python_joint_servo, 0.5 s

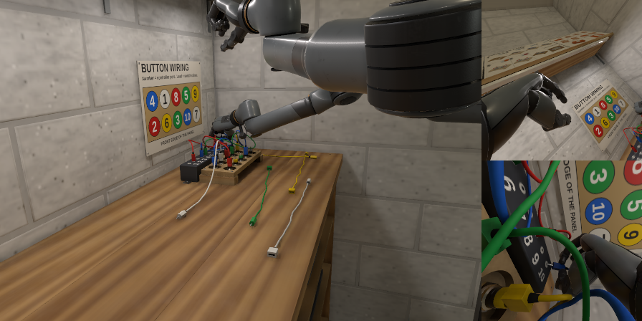R joints 54 25 -49 24 -9 -22 34, 833 -375 938, 35 -59 -73, 93 30 21, 0, tips 16 34 107, 25 56 109, 6 45 63, -14 43 56. L joints 16 78 -20 138 -4 -25 82, 543 121 1289, 70 -42 -57, -49 30 -82, 12, tips 16 -27 124, 25 -66 125, 6 -44 75, -13 -40 67. Torso joints 743. Base. Camera 152 840 1226, 42 -87 -27, -90 -43 -2
right.servo_j([0.949, 0.439, -0.850, 0.416, -0.151, -0.381, 0.596])
right.gripper.move(0.000)
right.move_thumb(0.016, 0.034, 0.107)
right.move_index(0.025, 0.056, 0.109)
right.move_middle(0.006, 0.045, 0.063)
right.move_ring(-0.014, 0.043, 0.056)
left.servo_j([0.274, 1.368, -0.342, 2.400, -0.073, -0.428, 1.432])
left.gripper.move(0.012)
left.move_thumb(0.016, -0.027, 0.124)
left.move_index(0.025, -0.066, 0.125)
left.move_middle(0.006, -0.044, 0.075)
left.move_ring(-0.013, -0.040, 0.067)
torso.move(0.743)
base.move(0.000, 0.000, 0.000)

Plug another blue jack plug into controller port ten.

right.servo_j([0.902, 0.475, -0.827, 0.554, -0.109, -0.460, 0.543])
right.move_thumb(0.019, 0.043, 0.103)
right.move_index(0.024, 0.047, 0.104)
right.move_ring(-0.013, 0.043, 0.056)
left.servo_j([0.276, 1.367, -0.344, 2.397, -0.072, -0.426, 1.432])
left.move_index(0.026, -0.066, 0.125)
left.move_middle(0.006, -0.044, 0.076)
left.move_ring(-0.013, -0.041, 0.067)
